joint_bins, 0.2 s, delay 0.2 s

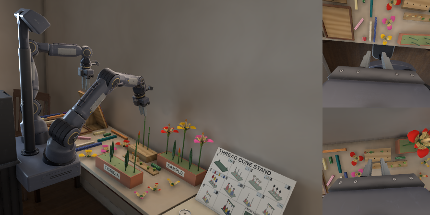R joints -18 50 -2 59 -26 62 25, 659 -89 301, 30 0 -95, -1 -100 0, 24. L joints -18 9 1 89 -19 89 21, 403 188 435, 0 0 -100, 0 -100 0, 32. Torso joints 577. Base. Camera -552 -1445 925, 68 67 -30, 72 -69 8

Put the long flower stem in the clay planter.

127 133 128 120 128 131 128 55 128 128 128 128 128 128 128 74 128 128 128 128
